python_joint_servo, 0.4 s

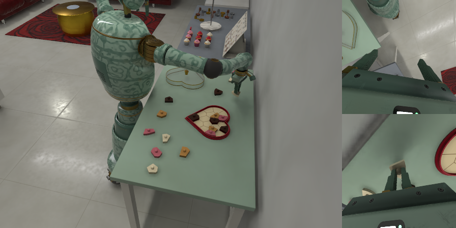R joints 88 68 -94 79 -119 93 62, 483 -491 942, 0 -1 -100, -98 -21 0, 13. L joints 169 60 -137 123 164 -113 86, 334 300 1219, 0 0 -100, 0 100 0, 110. Torso joints 358. Base. Camera -582 -1202 1842, 46 58 -67, 79 -61 1
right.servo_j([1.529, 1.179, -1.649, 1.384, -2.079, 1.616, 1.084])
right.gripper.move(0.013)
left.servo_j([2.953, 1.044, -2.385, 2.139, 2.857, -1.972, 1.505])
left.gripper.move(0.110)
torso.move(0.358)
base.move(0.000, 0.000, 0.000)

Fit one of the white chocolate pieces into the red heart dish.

right.servo_j([1.534, 1.504, -1.668, 1.648, -2.076, 1.599, 0.596])
right.gripper.move(0.000)
